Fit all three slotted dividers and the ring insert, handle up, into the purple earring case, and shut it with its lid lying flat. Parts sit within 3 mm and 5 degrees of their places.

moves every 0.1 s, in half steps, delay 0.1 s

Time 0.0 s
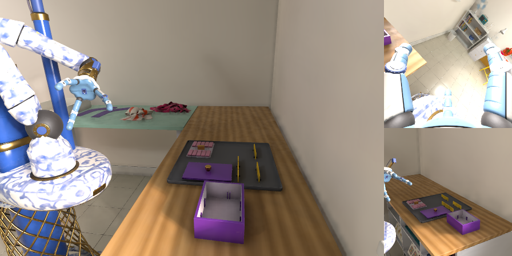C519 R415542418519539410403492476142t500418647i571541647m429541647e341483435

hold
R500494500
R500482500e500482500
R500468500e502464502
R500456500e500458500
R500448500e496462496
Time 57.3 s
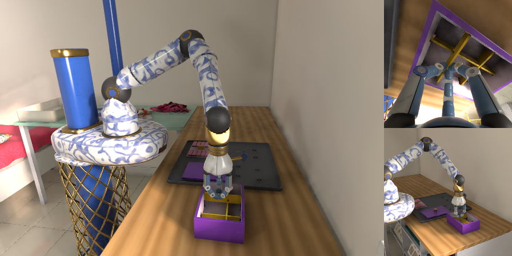C519 R515615410500600500480499402000t500491646i505504645m495505645e498500471

R500512500
R500510500
R500510500
R500510500
R500510500e506510503
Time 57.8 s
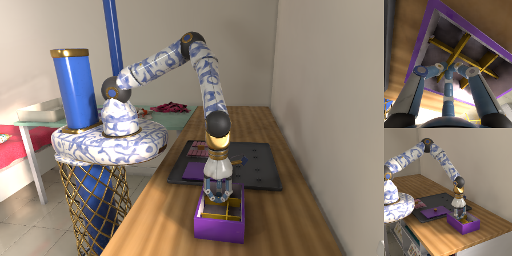C519 R515618410500600500480500402000t500491646i505504645m495505645e499502470

R500510500
R500510500
R500508500
hold
Rt500530478
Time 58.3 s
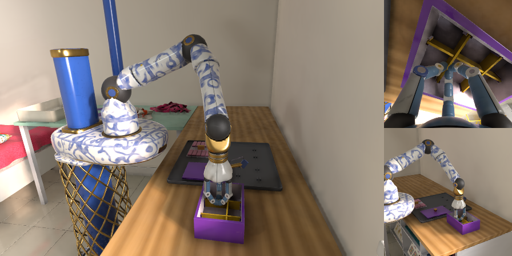C519 R515620410500600500480500402000t500491646i505504645m495505645e500504470

hold
Rt500527482i471482472m530481472
R500500500t500512494i486491491m514491491
R500498500t500499500i500500501m500500501
Rt500499500i501500500m499500500
Rt500499499i501501499m499501499
Rt500499499i501500498m499500498
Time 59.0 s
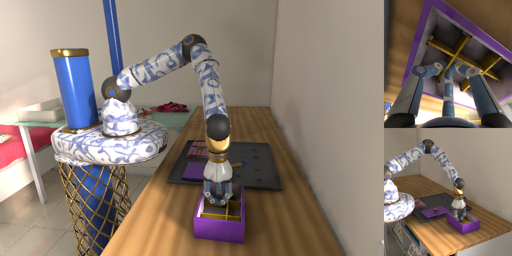C519 R515620410500600500480500402004t500488647i507506647m493506647e500504470

Rt500496499i503502499m496502499
Rt500494500i506502500m494502500
Ri507502501m492502501
R500488500t500498501i505501501m495501501
R500476500
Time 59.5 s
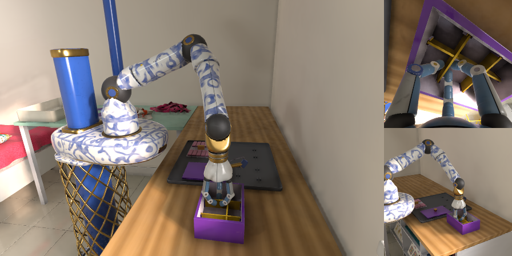C519 R515620410500600500480500402016t500483646i513508646m487508646e500504470

R498458500
R500442500
R501438508495500494500
R504444518493500487500
R509458525488500477500e461444532
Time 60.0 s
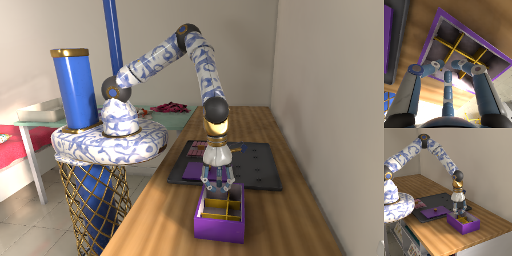C519 R515606412504600497480498402017t500483647i514508646m486508646e496495474

R512476533485500471500
R515484545484500467500
R516484553484500465500
R518486573489500469500
R524490592495500474500e471476547
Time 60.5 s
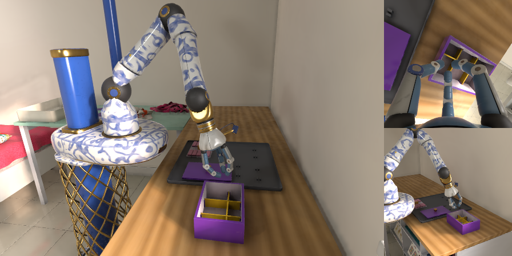C519 R520600423532593484479490403017t500483647i514508646m486508646e482478478

R529494601500498482500e485492564
R531496603507498487500
R527498602511498493500
R521500606512496497500
R516500609512496499500
